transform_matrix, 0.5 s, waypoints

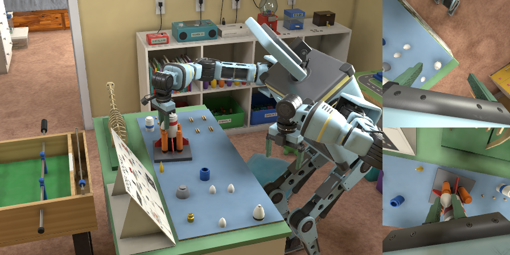R 660 -232 171, -1 -1 -100, 23 -97 1, 25. L 421 301 240, 0 0 -100, -40 92 0, 110. Base. Camera 1272 1357 1096, -37 -79 -48, -91 42 0
right matrix: 0.972 0.234 -0.008 0.660 0.234 -0.972 -0.010 -0.232 -0.010 0.008 -1.000 0.171; gripper: 0.025
left matrix: -0.918 -0.397 -0.003 0.421 -0.397 0.918 0.004 0.301 0.001 0.005 -1.000 0.240; gripper: 0.110
base: 0.000 0.000 0.000

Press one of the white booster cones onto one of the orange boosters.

right matrix: 0.970 0.241 -0.001 0.660 0.241 -0.970 0.004 -0.232 0.000 -0.004 -1.000 0.162; gripper: 0.000
left matrix: -0.918 -0.397 -0.003 0.422 -0.397 0.918 0.004 0.301 0.001 0.005 -1.000 0.240
base: -0.001 0.000 0.000
